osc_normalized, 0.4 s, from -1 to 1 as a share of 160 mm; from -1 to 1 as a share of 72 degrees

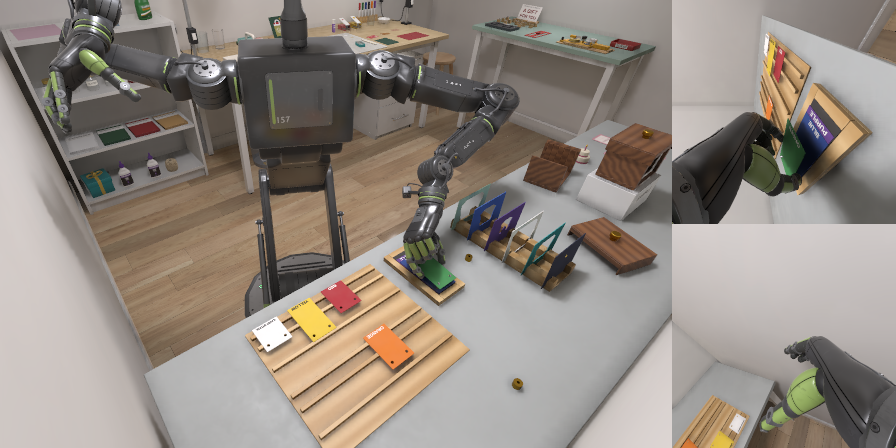R 351 -366 409, 61 47 -64, 56 -83 -7, 96, tips 15 -12 123, 21 106 124, 4 106 125, -13 107 122, -28 104 102. L 468 248 37, 57 30 -77, -46 89 0, 36, tips 16 -11 124, 15 -82 125, 6 -44 70, -10 -41 62, -21 -39 57. Base. Camera 1058 -84 683, -76 14 -63, 18 98 1

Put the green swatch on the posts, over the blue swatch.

[0.000, 0.000, 0.000, 0.000, 0.000, 0.000, -1.00, 0.000, 0.000, 0.000, 0.000, 0.000, 0.000, 0.000, 0.000, 0.000, 0.000, 0.000, 0.000, 0.000, 0.000, 0.000, -0.002, -0.005, -0.047, 0.000, 0.000, 0.000, 0.32, 0.000, 0.000, 0.000, 0.000, 0.000, 0.000, 0.000, 0.000, 0.000, 0.000, 0.000, 0.000, 0.000, 0.000, 0.000, 0.000, 0.000, 0.000]
